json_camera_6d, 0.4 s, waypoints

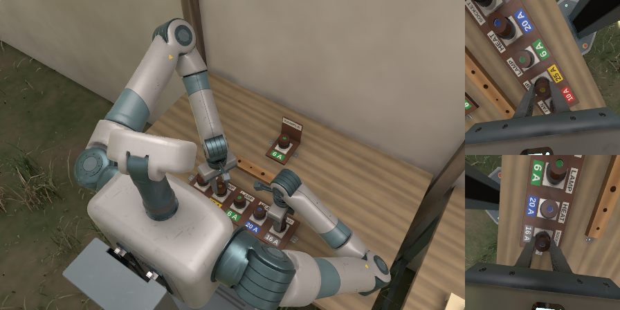R 165 232 1322, 4 57 82, 53 -71 47, 36. L -44 118 1412, 4 57 82, -85 45 -27, 36. Base. Camera 1292, -4 -57 -82
{"right": {"position": [0.165, 0.232, 1.322], "rotation": [-0.846, -0.415, 0.334, 0.531, -0.707, 0.468], "gripper": 0.036}, "left": {"position": [-0.044, 0.118, 1.412], "rotation": [0.522, 0.687, -0.506, -0.852, 0.449, -0.269], "gripper": 0.036}, "base": [0.000, 0.000, 0.000]}

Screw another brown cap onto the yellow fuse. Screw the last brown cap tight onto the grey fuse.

{"right": {"position": [0.165, 0.233, 1.323], "rotation": [-0.846, -0.416, 0.334, 0.532, -0.705, 0.469], "gripper": 0.046}, "left": {"position": [-0.043, 0.120, 1.411], "rotation": [0.522, 0.686, -0.506, -0.852, 0.449, -0.270], "gripper": 0.051}, "base": [0.000, 0.000, 0.000]}
